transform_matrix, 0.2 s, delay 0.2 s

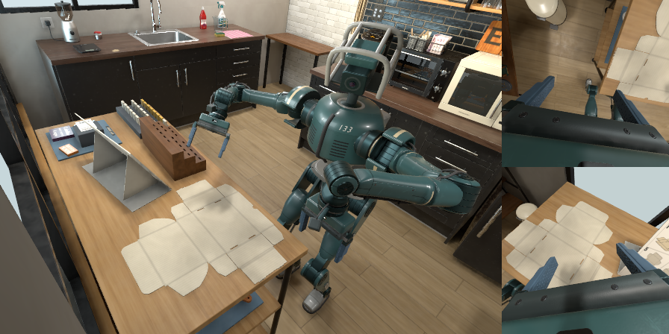R 508 -247 272, 62 33 -71, 65 -73 23, 110. L 493 294 285, 0 0 -100, 0 -100 0, 110. Base. Camera 970 540 875, -53 -60 -60, -78 62 7
right matrix: 0.438 0.647 0.624 0.508 0.600 -0.727 0.333 -0.247 0.669 0.228 -0.707 0.272; gripper: 0.110
left matrix: 1.000 0.001 0.000 0.493 0.001 -1.000 0.000 0.294 0.000 0.000 -1.000 0.285; gripper: 0.110
base: 0.000 0.000 0.000

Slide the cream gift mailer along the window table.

right matrix: 0.665 0.602 0.442 0.466 0.523 -0.798 0.300 -0.264 0.533 0.031 -0.845 0.244
